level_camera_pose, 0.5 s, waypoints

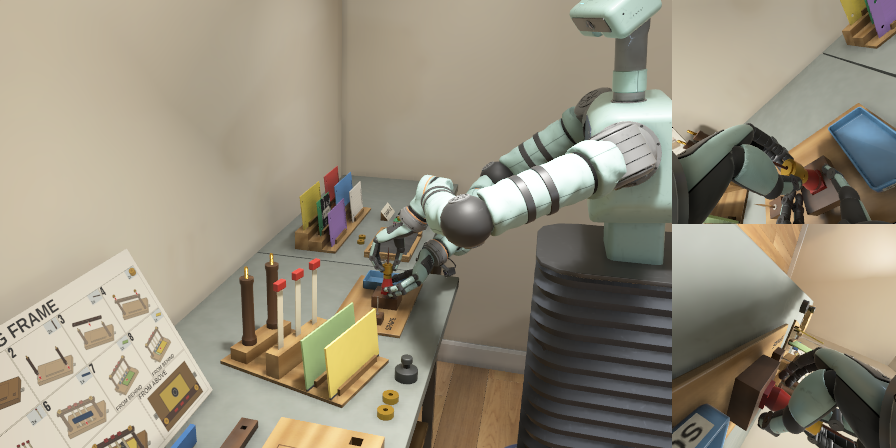R 128 643 1386, -88 47 9, -11 0 -99, 46, tips 13 10 105, 18 69 105, 3 69 105. L 120 592 1389, 1 100 1, 100 -1 -6, 16, tips 12 -25 105, 17 -54 106, 3 -53 105. Base. Camera 695, 0 33 94, 100 0 0
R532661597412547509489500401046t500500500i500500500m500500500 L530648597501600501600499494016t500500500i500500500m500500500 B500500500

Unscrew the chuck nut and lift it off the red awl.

R532661596412547509490500401046m500501500 L530647597500600500592500540001t504485495i500512497m500501499
